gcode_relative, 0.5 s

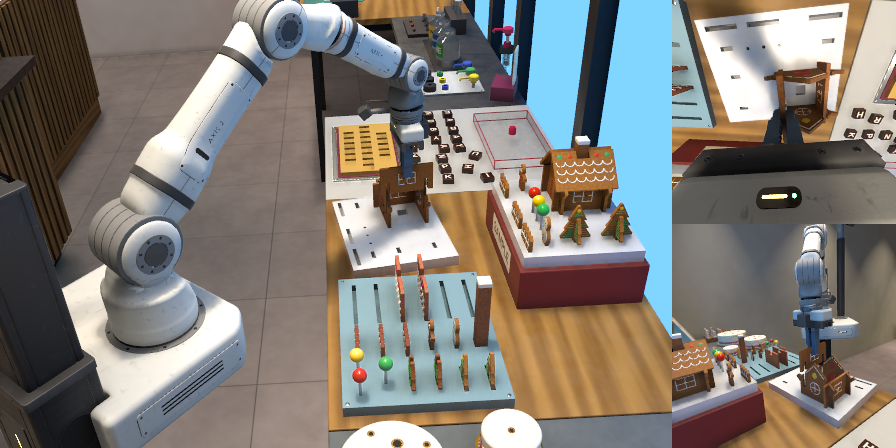R 690 -72 136, 0 0 -100, 66 75 0, 6. Base. Camera -429 -853 874, 63 56 -54, 64 -77 -6

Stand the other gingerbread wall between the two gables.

G91 G1 X-0.4 Y-0.3 Z-31.5 A0.0 B0.0 C0.0 S0.5
